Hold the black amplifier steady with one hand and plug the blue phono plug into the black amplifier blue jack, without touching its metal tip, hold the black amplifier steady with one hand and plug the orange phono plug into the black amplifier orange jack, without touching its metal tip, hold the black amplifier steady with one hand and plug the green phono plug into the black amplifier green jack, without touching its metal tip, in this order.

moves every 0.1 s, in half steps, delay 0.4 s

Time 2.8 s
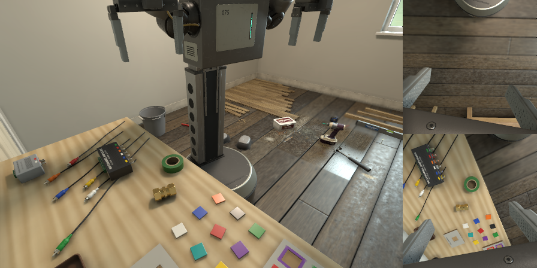C532 R475522363500600500585500552110e434443412 L580525418500600500586500552110e605436478

hold
R500506500 L500506500
R500518500e500518500 L500520500e500518500
R500536500e500536500 L500536500e500536500
R500548500e499546499 L500546500e501546499
R500548500e497544497 L500548500e503544497
R501544501e499542499 L501546501e501542499
R501534501e501538501 L501534501e499538504
R500520500e503528506 L500518500e496528507
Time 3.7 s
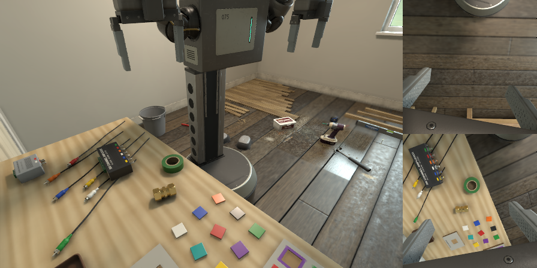C532 R475529363500600500585500552110e434449411 L580532418500600500586500552110e605442477

hold
hold
hold
hold
R499504501500500500497
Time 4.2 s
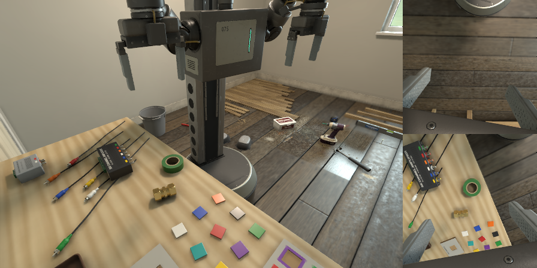C532 R475536363500600500585500552110e434458412 L580540418500600500586500552110e604451478

R485518505499500501500
R465536509496498504492
R443558513496496507500
R429574516495496509495
R422584518493496510500e444542506
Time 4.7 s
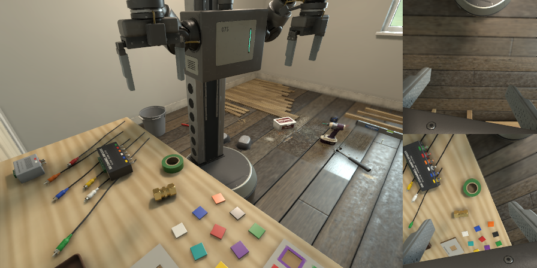C532 R474538363500600500585500552107e433458412 L580540418500600500586500552110e604450478

R419588518492496512494e452534511
R417588520492496512500e451540510
R419584521492496512495 L501500501
R423580520492496512500
R430576518493496510500
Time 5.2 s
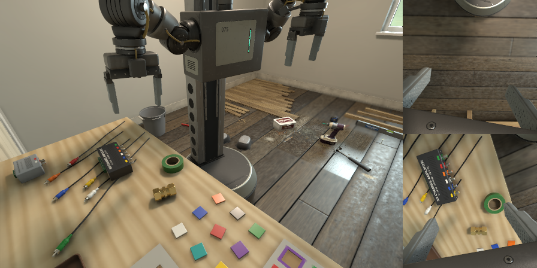C532 R452561368490599493583512555090e419468413 L580540418500600500586500552110e604451478

R445558513496496507500
R464536508497498506500
R482518505
R494506503499500501497
hold
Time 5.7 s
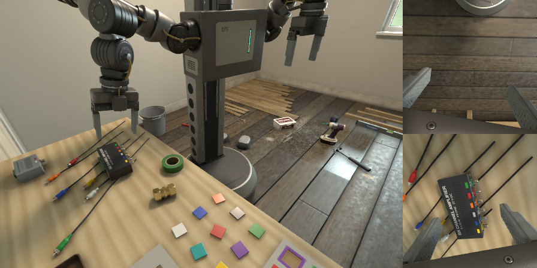C532 R436579372484598488579520557085e406482415 L580540418501600500586500552110e604451478

hold
hold
hold
R497520497
R493540493
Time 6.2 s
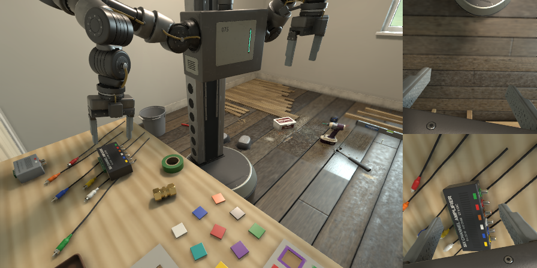C532 R433581373482597487579522557082e405484416 L580540418501600500586500552110e604451478

R490544491
R490538493
R493534496
R494528497
R499518499
hold
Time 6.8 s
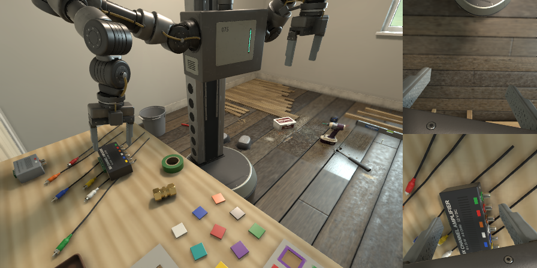C532 R431589371482598487579522557082e403491413 L580540418501600500586500552110e604451478

hold
R500500500500500500497
hold
R500500500500500500460
R500500500500500500460
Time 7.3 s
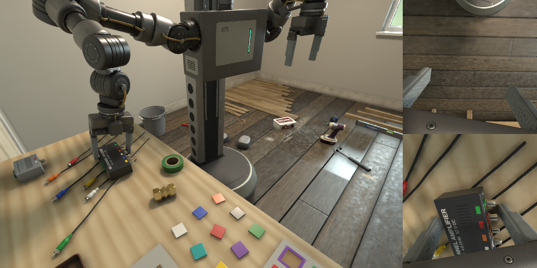C532 R430594371482597487579522557082e403494412 L580540418501600500586500552110e604451478

R500502500500500500490
R500502500501500499490
R500502500501500499490
hold
hold
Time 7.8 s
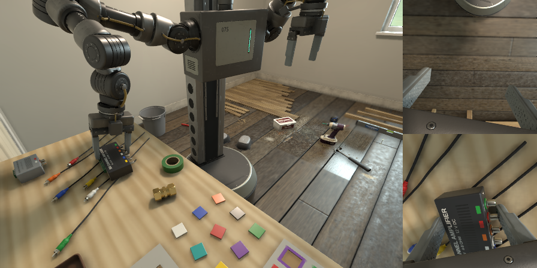C532 R430594371481597486579523557074e403494412 L580540418500600500586500552110e604451478

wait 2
R503484503 L488506492502492510500
R507464507 L478512483502482521495
R518442513 L470518473502474531500
R534426522499498501500 L464522468502468540492
R558422520500482500500 L459524465501466544500
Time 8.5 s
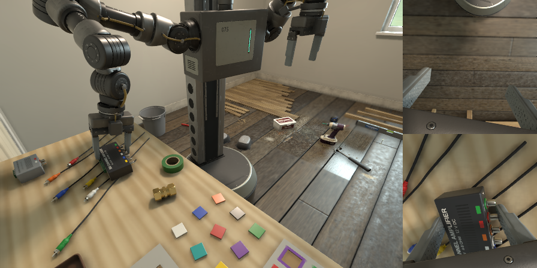C532 R430593371482598487579522557074e403493412 L579540417498600500584502554110e606452477

R575430506500466500500 L457524461501464544497
R583450489500456500500e550448483 L455524460502464545500
R587468476500450500500 L455522460502464545497
R586480470501446499500 L458520460502464545500
R585484469500444497500 L460520458501464544497
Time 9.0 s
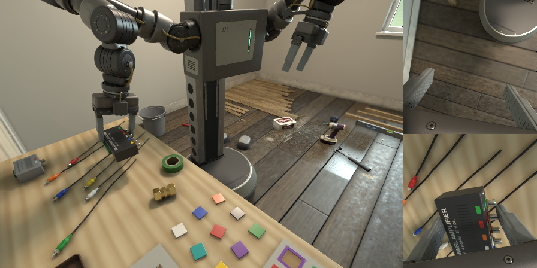C532 R440577375483597485574523564074e409479415 L570546409468595497564524573099e624467469

R582484469499444499500 L458518460501464544500
R582484469499446499500 L457518458502464545497
R583484467499446499500 L461518457502462545500
R582486469499446499500 L462518458501464544496
R581486470499446499500 L462518458501464544500
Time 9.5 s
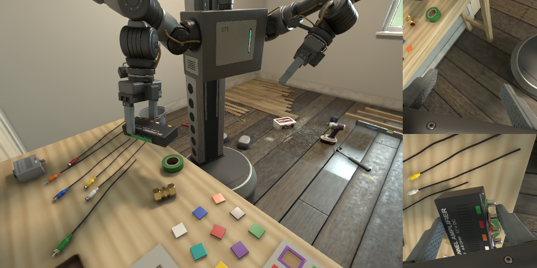C532 R464569367492597479531522593074e423471407 L557552397433572481518540590093e639491464

R582484472499446499500 L462518458502462545497
R582482472500446497500 L465518458502462545500
R582484472500446497500e541504475 L467518456501464544497
R579484472499448499500e535518470 L467518456501464544500
R576486472499448499500e538518470 L467518456501464544497
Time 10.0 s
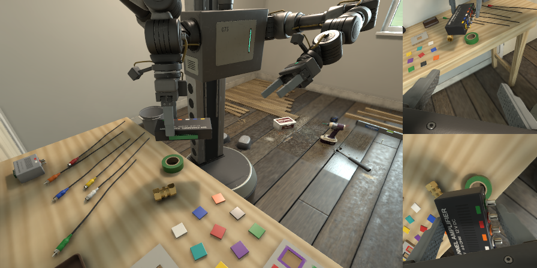C532 R484566360502597478486522596074e437467400 L547557387420545460476537590083e645519461

R574486472499450499500e540520471 L468518461501464544500
R570486477499454499500e541516475 L471516463501466541500
R554488484500464500500e535508483 L480512471500472533500
R538490488501474499500e522508488 L486508479500480521500
R518494495500488497500 L491504492499490510500
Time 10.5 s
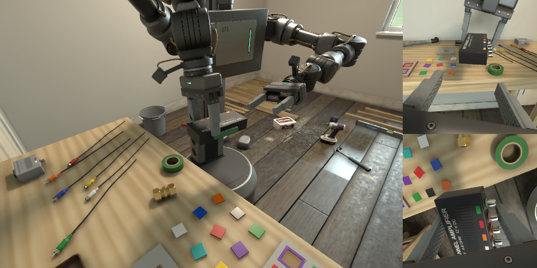C532 R508562351514597482438523575074e448470393 L538562374428512432433513573077e638549460

L496500499499496504500
hold
R501496501500500500500
L500500500
R500498500 L497500497
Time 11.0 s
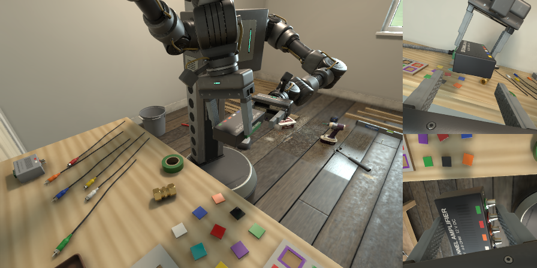C532 R517561348518597486424523561074e454472390 L534564369437500422422500563077e630562460

L488500486
L477500474
L468500463
L464500457
L462498455
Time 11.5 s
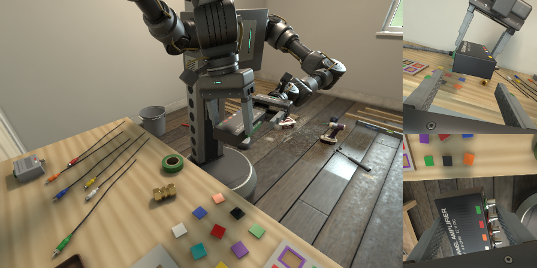C532 R517560348518597486424523561074e454472390 L534564368438500422422500562077e628562459

L464498457
L473500465
L480500474
L488500486
hold
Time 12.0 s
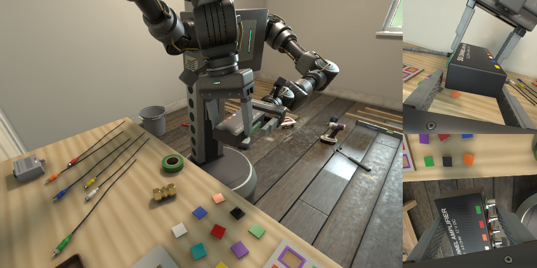C532 R517561348518597486424523561074e454472390 L525564357438500422422500562077e615561452

hold
L501498501500500500493
hold
hold
hold
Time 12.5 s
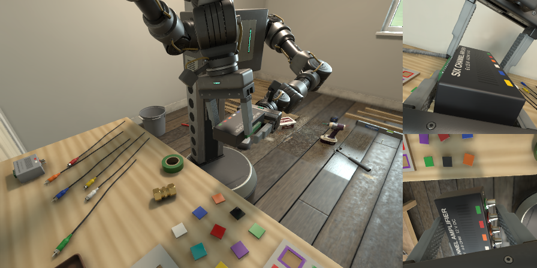C532 R517560348518597486424523561074e454472390 L521565352438500422422500562077e610560450

L499500501500500500460
L499500501500500500460
L501500501500500500460
L501500501500500500490
L501500501500500500490
